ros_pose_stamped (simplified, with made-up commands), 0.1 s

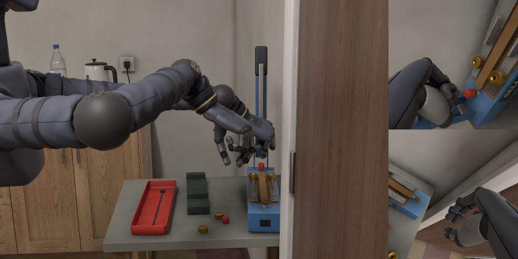R 591 -178 202, 0 0 -100, 97 -24 0, 11, tips 15 34 125, 23 59 125, 7 60 126, -10 40 66, -21 39 60. L 742 118 115, 19 43 -88, -88 47 4, 0, tips 22 -45 81, 17 -50 125, 6 -44 74, -10 -40 66, -23 -38 60. Base. Camera 374 -1163 525, 13 96 -24, 99 -14 -2
right_pose: {position: {x: 0.5908, y: -0.1784, z: 0.2018}, orientation: {x: -0.786, y: -0.618, z: 0.001, w: 0.000}}
right_gripper: {position: 0.0112}
right_thumb: {thumb_x: 0.0149, thumb_y: 0.0337, thumb_z: 0.1246}
right_index: {index_x: 0.0235, index_y: 0.0594, index_z: 0.1251}
right_middle: {middle_x: 0.0066, middle_y: 0.0605, middle_z: 0.1256}
right_ring: {ring_x: -0.0097, ring_y: 0.0405, ring_z: 0.0661}
right_little: {little_x: -0.0210, little_y: 0.0391, little_z: 0.0595}
left_pose: {position: {x: 0.7418, y: 0.1178, z: 0.1149}, orientation: {x: -0.495, y: 0.834, z: 0.139, w: 0.199}}
left_gripper: {position: 0.0000}
left_thumb: {thumb_x: 0.0215, thumb_y: -0.0451, thumb_z: 0.0807}
left_index: {index_x: 0.0172, index_y: -0.0499, index_z: 0.1252}
left_middle: {middle_x: 0.0060, middle_y: -0.0435, middle_z: 0.0744}
left_ring: {ring_x: -0.0099, ring_y: -0.0400, ring_z: 0.0664}
left_little: {little_x: -0.0225, little_y: -0.0384, little_z: 0.0599}
base: {forward: 0.0000, left: 0.0000, turn_left: 0.000}

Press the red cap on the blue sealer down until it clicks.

right_gripper: {position: 0.0110}
right_thumb: {thumb_x: 0.0149, thumb_y: 0.0335, thumb_z: 0.1246}
right_index: {index_x: 0.0235, index_y: 0.0588, index_z: 0.1250}
right_middle: {middle_x: 0.0066, middle_y: 0.0606, middle_z: 0.1256}
right_ring: {ring_x: -0.0097, ring_y: 0.0406, ring_z: 0.0655}
right_little: {little_x: -0.0208, little_y: 0.0390, little_z: 0.0595}
left_pose: {position: {x: 0.7420, y: 0.1177, z: 0.1067}, orientation: {x: -0.495, y: 0.834, z: 0.139, w: 0.199}}
left_thumb: {thumb_x: 0.0210, thumb_y: -0.0445, thumb_z: 0.0802}
left_index: {index_x: 0.0176, index_y: -0.0482, index_z: 0.1249}
left_middle: {middle_x: 0.0060, middle_y: -0.0434, middle_z: 0.0741}
left_ring: {ring_x: -0.0095, ring_y: -0.0402, ring_z: 0.0664}
left_little: {little_x: -0.0225, little_y: -0.0384, little_z: 0.0594}
base: {forward: 0.0001, left: 0.0000, turn_left: 0.000}
